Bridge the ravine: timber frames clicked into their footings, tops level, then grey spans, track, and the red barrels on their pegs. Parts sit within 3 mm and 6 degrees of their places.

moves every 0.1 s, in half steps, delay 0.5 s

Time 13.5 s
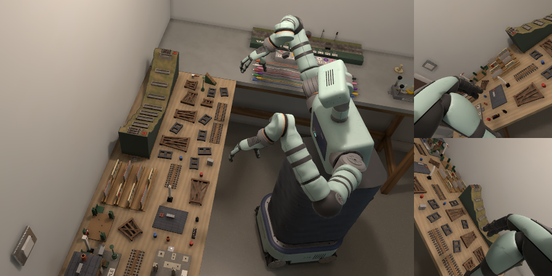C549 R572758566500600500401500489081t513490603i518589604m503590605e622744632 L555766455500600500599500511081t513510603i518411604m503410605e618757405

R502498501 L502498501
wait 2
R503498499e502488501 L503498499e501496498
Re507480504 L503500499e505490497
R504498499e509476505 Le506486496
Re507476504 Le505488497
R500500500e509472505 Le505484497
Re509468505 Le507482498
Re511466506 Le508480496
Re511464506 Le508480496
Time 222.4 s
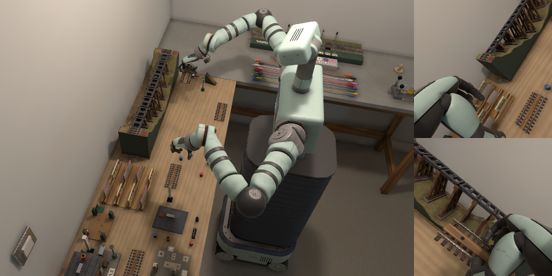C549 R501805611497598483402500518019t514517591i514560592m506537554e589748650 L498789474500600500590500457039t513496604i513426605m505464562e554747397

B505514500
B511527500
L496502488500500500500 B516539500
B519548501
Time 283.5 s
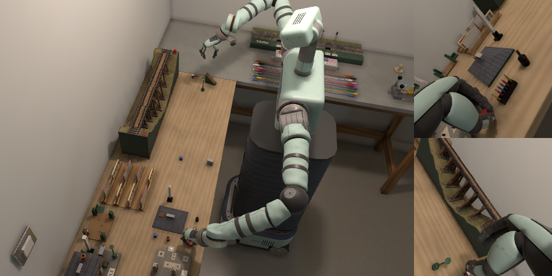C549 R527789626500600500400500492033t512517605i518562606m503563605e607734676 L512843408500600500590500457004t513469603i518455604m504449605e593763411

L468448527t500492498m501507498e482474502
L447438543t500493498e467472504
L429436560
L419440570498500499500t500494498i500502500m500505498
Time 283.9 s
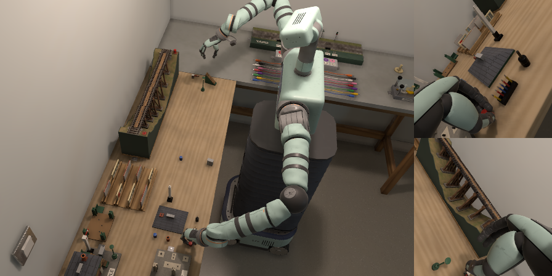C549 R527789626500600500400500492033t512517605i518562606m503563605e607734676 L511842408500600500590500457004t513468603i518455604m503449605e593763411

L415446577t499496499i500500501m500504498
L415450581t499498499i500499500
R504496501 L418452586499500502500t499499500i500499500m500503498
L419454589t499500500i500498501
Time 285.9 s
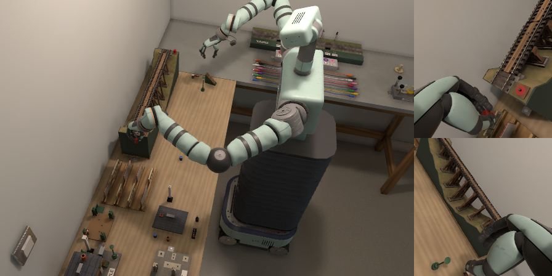C549 R527789627500600500400500492033t512517605i518562606m503563605e607734676 L453799503500600495590498457007t513471604i518453605m503450605e533764449

Lt500495499i500501500
Lt499495499m501504498
Lt499496499
Lt499497499i501500500m501503499
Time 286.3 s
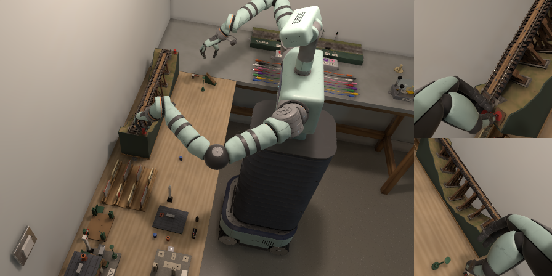C549 R527789627500600500400500492033t512517605i518562606m503563605e607734676 L459800514499600494590499457004t513469604i517455604m503450606e531764453

Lt499498499i500499500
Lt499499499
Lt499499500i500499501m500503499
hold
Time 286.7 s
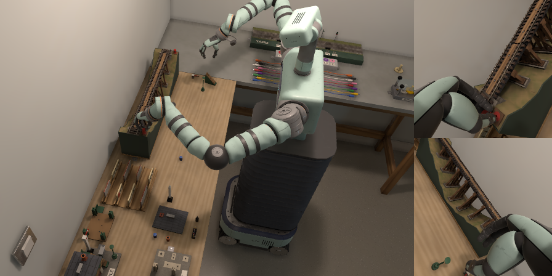C549 R527789627500600500400500492033t512517605i518562606m503563605e607734676 L459800514499600495590499457004t513470604i517455604m503450605e531765453

Lt499497499
Lt499496499i500502499m500503499
L503498499497500501500
L501498503492500499500t499498500i500501500
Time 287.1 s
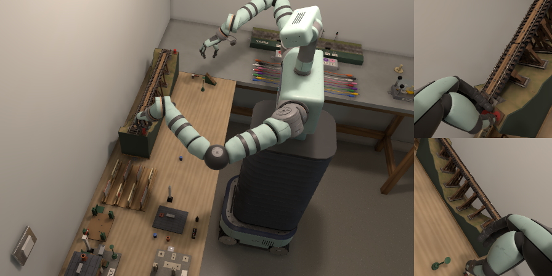C549 R527789627500600500400500492033t512517605i518562606m503563605e607734676 L459800514499600495590499457006t513471604i517454604m503450606e531765453

L501500504490500499500i500499500
L501504504491500501500
L501506503t500498499m500502499
L502506501
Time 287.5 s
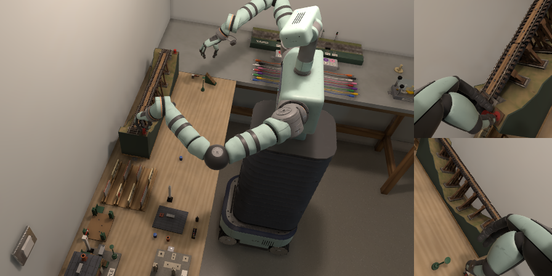C549 R527789627500600500400500492033t512517605i518562606m503563605e607734676 L459800514499600494590498457006t513471604i518455605m503450606e531765453

L503508499t500499499
L503506499t500499500
hold
L503498499t499495499i500501500
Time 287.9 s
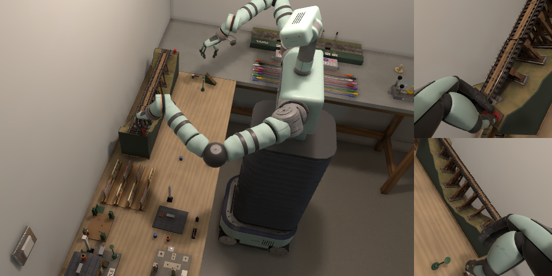C549 R527789627500600500400500492033t512517605i518562606m503563605e607734676 L458801515499599488590496458006t512471605i518454605m503450605e530764455

Lt499496499
Lt499497499
Lt499498499
Lt500499500m500501500
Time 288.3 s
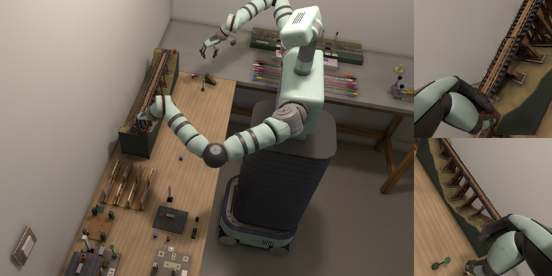C549 R527789627500600500400500492033t512517605i518562606m503563605e607734676 L458803515499599488590496458007t513472604i518454605m503450605e530765455

L501494498t500500501m500501500
Lt500501500i500499500m500499500
L503494499t500501500i500498500m500498500
L503492499t500502499i500496500m500497499
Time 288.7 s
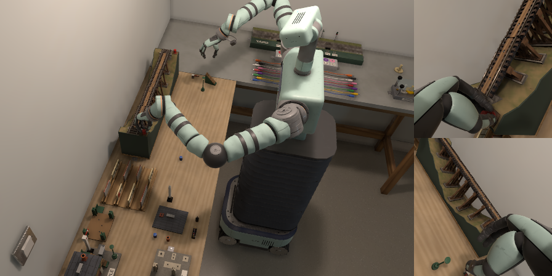C549 R527789627500600500400500492033t512517605i518562606m503563605e607734676 L458803515499599488590496458006t513471604i518455605m503450605e530765455

L503490499t500503500i500496500m500497500
L505480497t500508500i500489501m500492500
L511462498500498500500t500511500i500487501m500490500
L529444495503494499500i500489500
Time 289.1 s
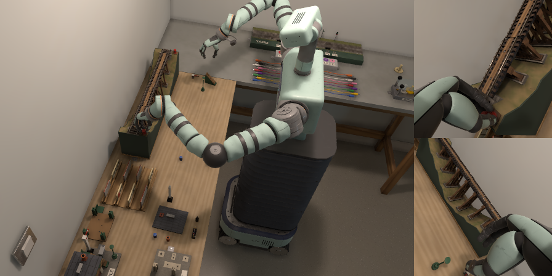C549 R527789627500600500400500492033t512517605i518562606m503563605e607734676 L458802515499599488590496458008t513472605i518454605m503449606e530765455

L553432488506488500500t500505500i500494500m501496500
L568434485508486501500
L573448485508484501500
L561466487507486498500
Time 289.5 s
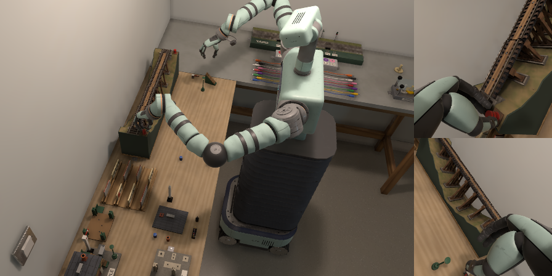C549 R527789627500600500400500492033t512517605i518562606m503563605e607734676 L459799515499599488591496458020t513477605i518446605m503443605e530764455

L544480489505490497500
L525490494
L511494499501498498500
hold
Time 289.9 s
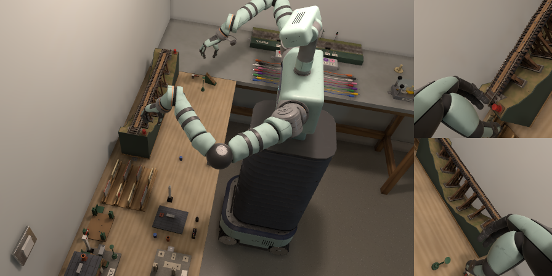C549 R527789627500600500400500492033t512517605i518562606m503563605e607734676 L470786513499600492594499466034t513484605i518438605m504437605e533757448

hold
hold
hold
hold
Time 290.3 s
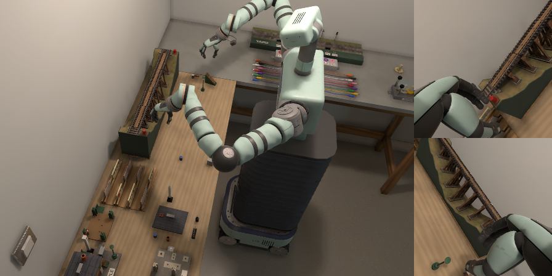C549 R527789627500600500400500492033t512517605i518562606m503563605e607734676 L478783511500600495596499472034t513484605i518438605m504437605e537753442

hold
L501498498
hold
hold
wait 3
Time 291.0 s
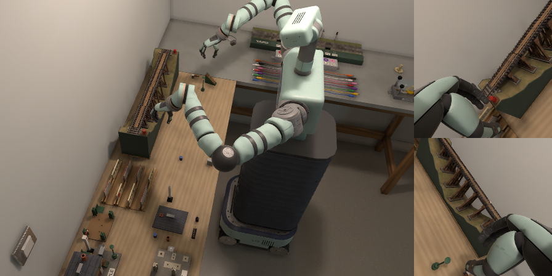C549 R527789627500600500400500492033t512517605i518562606m503563605e607734676 L478783511500600495596498472034t513484605i518438605m504437605e536752442

hold
hold
hold
hold
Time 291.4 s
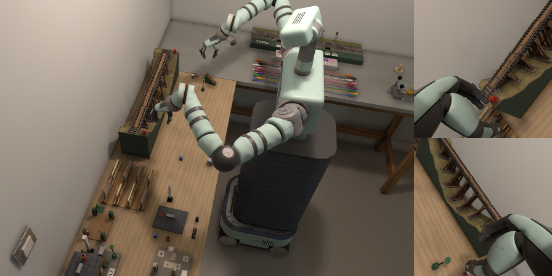C549 R527789627500600500400500492033t512517605i518562606m503563605e607734676 L478783511500600495596498472034t513484605i518438605m504437605e537752442

hold
hold
hold
hold
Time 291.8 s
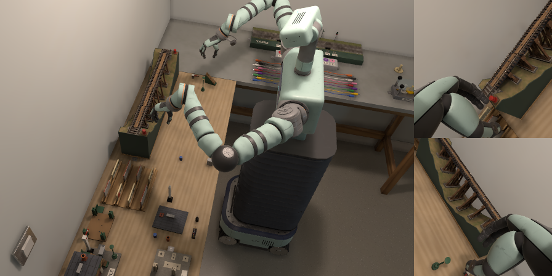C549 R527789627500600500400500492033t512517605i518562606m503563605e607734676 L478783511500600495596498472034t513484605i518438605m504437605e537752442

done
